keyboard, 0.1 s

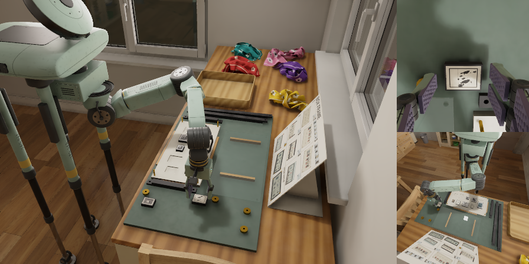R -10 857 807, 0 100 0, -97 0 25, 61. Base. Camera 922, -1 59 81, 100 2 0

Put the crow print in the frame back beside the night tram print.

> a1 f8
